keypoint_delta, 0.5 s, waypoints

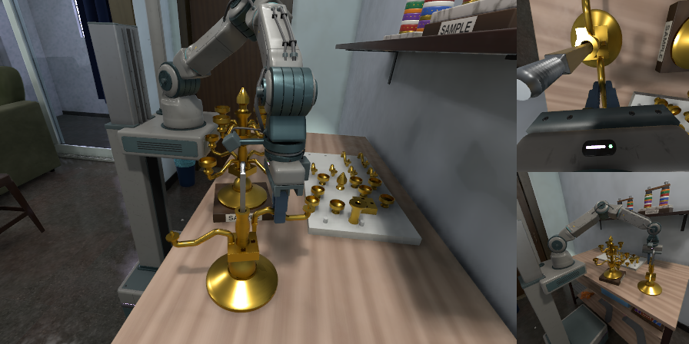R 48 284 388, 1 100 0, -13 0 99, 11. Base. Camera 439, 2 45 89, 100 -3 0

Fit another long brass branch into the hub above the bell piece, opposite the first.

R499504493498500511501500490
